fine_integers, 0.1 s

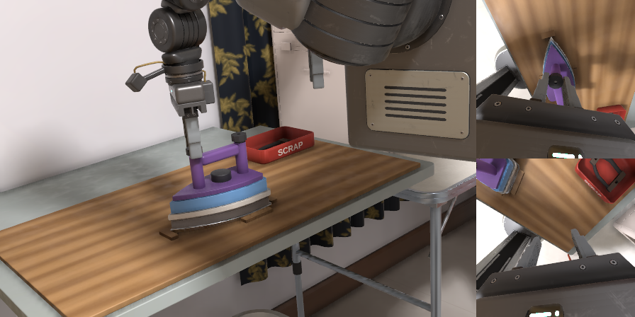R 419 -221 992, 0 0 -100, 60 -80 0, 60. L 496 69 928, 0 0 -100, 78 -63 0, 26. Base. Camera -221 796 1237, 62 -72 -31, -78 -62 -10
41922,-22058,99180,-29798,-9905,-41,5991,49555,6902,92837,-28347,-13497,34,2625,0,0,0

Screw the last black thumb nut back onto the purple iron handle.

41933,-22041,99181,-29795,-9904,-39,5991,49579,6867,92921,-28490,-13193,31,6024,8,0,0
